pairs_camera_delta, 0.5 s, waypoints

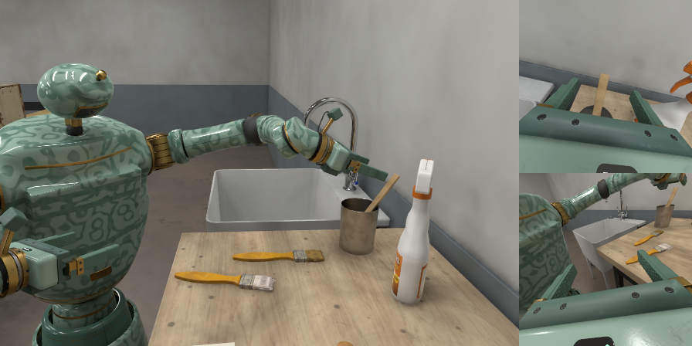R -307 130 650, 49 -11 87, 87 10 -48, 110. L 264 -12 846, 92 32 23, 12 33 -94, 93. Camera 1356, 1 -95 -31

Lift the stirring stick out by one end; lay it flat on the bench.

R: position x=+0 y=+0 z=-1 rotation rx=+0.0 ry=+0.0 rz=-0.2 | L: position x=+42 y=+32 z=+19 rotation rx=-1.2 ry=+1.4 rz=+0.2 grip=-42
